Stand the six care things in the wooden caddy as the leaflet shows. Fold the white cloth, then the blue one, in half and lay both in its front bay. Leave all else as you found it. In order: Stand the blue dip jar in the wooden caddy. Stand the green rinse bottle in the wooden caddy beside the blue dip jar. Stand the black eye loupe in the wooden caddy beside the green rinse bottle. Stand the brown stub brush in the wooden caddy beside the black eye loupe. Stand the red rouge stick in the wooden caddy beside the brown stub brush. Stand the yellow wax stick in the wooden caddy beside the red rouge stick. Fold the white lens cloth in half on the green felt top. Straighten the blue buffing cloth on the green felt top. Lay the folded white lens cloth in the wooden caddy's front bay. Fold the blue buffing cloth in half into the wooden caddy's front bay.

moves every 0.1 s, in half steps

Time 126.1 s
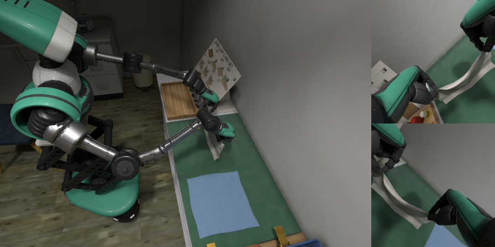C550 R548680378501600500594499534000t514538626i517550625m506545563r490543556l478542551e453661334 L539680422500600500400500493000t516460624i517446625m507455562r490457556l478458551e441640464

hold
hold
R509482501 L509482501
R513468502 L512468501e505464489
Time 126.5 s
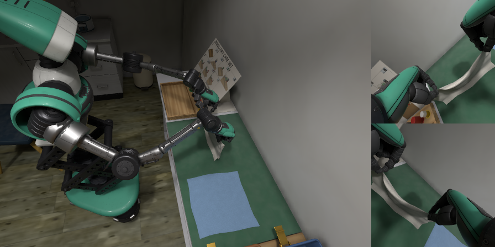C550 R548679378501600500594500534000t514538626i517550625m506545563r490543556l478542551e453660335 L540679422500600500400500493000t516460624i517446625m507455563r490457556l478458551e442640463

R490482497 L491480496e503474520
R457514491 L457514494e498506555
R436536486 L435538491e492532566
R435536488 L435538488
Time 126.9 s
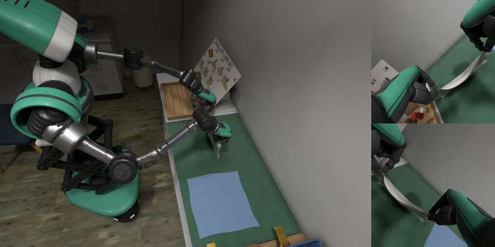C550 R542680376501600500594499534000t514538626i517550625m506545563r490543556l478542551e450663330 L534680421501600500400501493000t516460624i517446625m507455562r490457556l478458551e441639471

R439540489 L439540489
R447542489 L444542489
R451542490 L450542491
R455542490 L454542492
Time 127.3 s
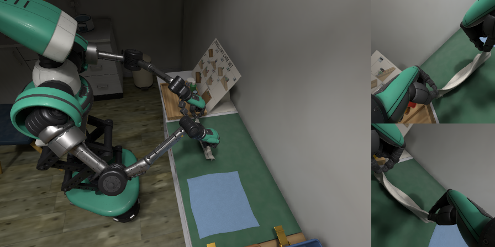C550 R531688374501600500594499534000t514538626i517550625m506545563r490543556l478542551e441670323 L523688418501600500400501493000t516460624i517446625m507455562r490457556l478458551e438646478

R456544493 L457544491
R459544493 L460544491
R459544493 L460544491
R460544491 L460544491
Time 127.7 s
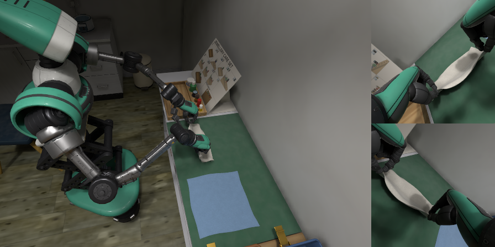C550 R523697372501600500594499534000t514538626i517550625m506545563r490543556l478542551e433674317 L514697416500600500400500493000t516460624i517446624m507455562r490457556l478458551e436651481

R459544493 L460544491e488520513
R459544493500498503500 L459544493e488518513
R459546493 L459546493e487520511
R460548491 L457546491e484526508
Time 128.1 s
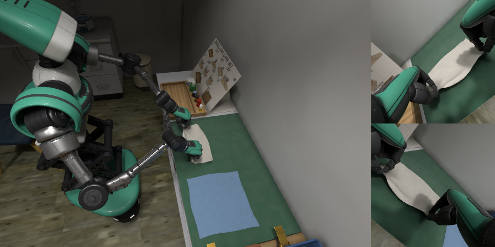C550 R515706371500600501594500535000t514538626i517550625m506545563r490543556l478542551e425677313 L506706415500600500400500493000t516460624i517446624m507455562r490457556l478458551e433656484

R461544492 L463544493e482534504
R467538494 L470538493
R480522498 L482524494
R492512497i503485494
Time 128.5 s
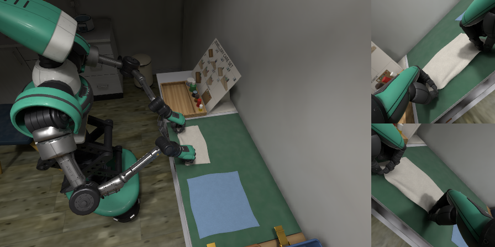C550 R509712369501600501594499535000t514538626i517550625m506545563r490543556l478542551e418678310 L500713413500600500400500493000t516460624i517446624m507455562r490457556l478458551e430661484

Rt503521493
L500500500
hold
Rt503517495i502489496m500500501 Lt501493497i501506497m500500501l500500501
R498508499t502499499i500506501m500499505r500500503l500500502 L503498500t500507500i499493500m500499503r500502504l501501503
R498506499t502483500i498525502m500498508r501496506l501497505 Lt499523501i498477501m500501508r500504506l501502507
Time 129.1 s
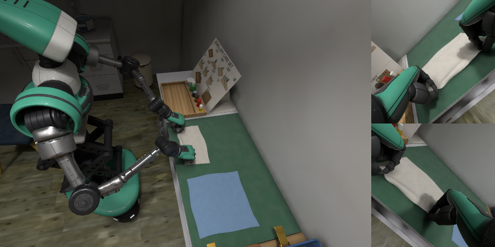C550 R509712369500600501594499535000t513538626i517550625m506545564r490543556l478542551e419678310 L500714413500600500400500493000t516460623i517445624m507455564r490457557l478459552e430661484

R500504497t502478499i498531500m500500506r500497509l501498504 L501496498t499529501i498472501r500502505l500502505
R500494497t502474499i498532498m500500506l501498506 L500490500l500501503
R501476498t500475497i499529496m500500504r500500504 L500480500t500512500i500489500m499501505r500500502l500500502
R503446502t500489498i500515497 L499460502i500497500r500501503
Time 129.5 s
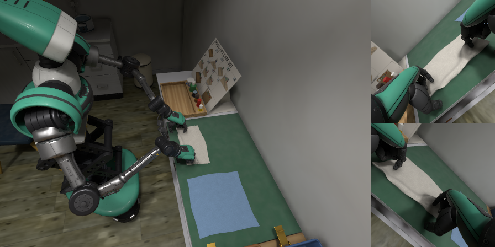C550 R508711369500600500594500534036t516512625i515584625m506544573r490540565l479539558e419677309 L500712413500600500400500493035t514488624i515418625m506456571r490460562l478461557e431660485

R505414503t499498499i500501500m500500502r500500501 L497436500m500500503
R520410517498496499500t500504500i500494502l500500501 L506420512500498500500r500500502l500500501
R550428536500490500500i500493502 L522416528500492500500
R579460554500484500500 L542436552500486500500r500499501e511464515
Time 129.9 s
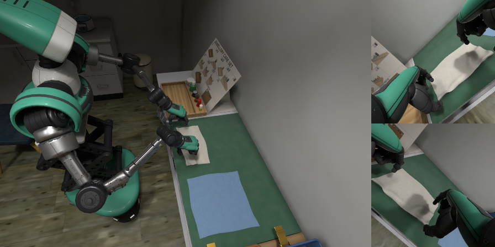C550 R513695372500600500593500537038t515510624i515584625m506543574r490540566l479539559e428674312 L501697415500600500400500491037t515489625i515417625m506456574r490460565l478460559e432656486

R595484563500482500500 L559466569500482500500l501500501
R597496567500482500500 L568490580499480502500
R597500567500482500500 L565500581499480502500
R584500558501484498500 L558498571500482500500
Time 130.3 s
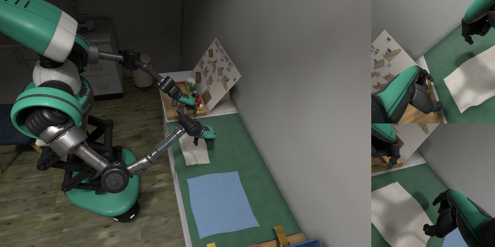C550 R532693386499600500587501549037t515511624i515583625m506544575r490540566l479539560e444670329 L514693430499600499402499478037t515489625i515417625m506456574r490460566l479460559e433652489

R565500547500488497500 L543500553501484498500
R539500528500492497500 L527498531501490498500
R519500511 L510500514
hold
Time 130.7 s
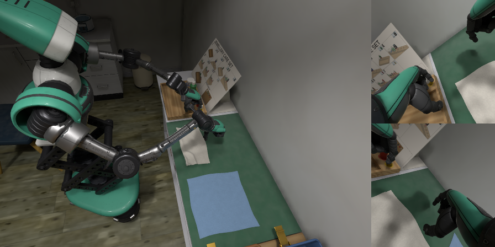C550 R541693392499600500584501555037t515511624i515583625m506544575r490540566l479539560e451666338 L520693438500600500404500471037t515489625i515417625m506456574r490460566l479460560e433651489

L498500499
hold
B500499500
B502493496
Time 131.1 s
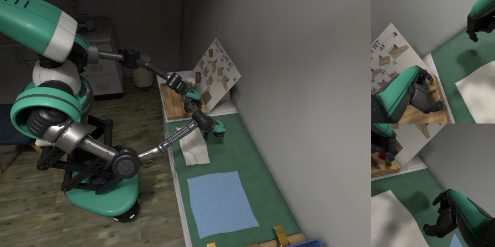C550 R541693392500600500584500555037t515511624i515583625m506544575r490540566l479539560e451666338 L520693438500600500404500471037t515489625i515417625m506456574r490460566l479460560e433651489

B505482488
B509468479
R504504491 B512455471
B514444465
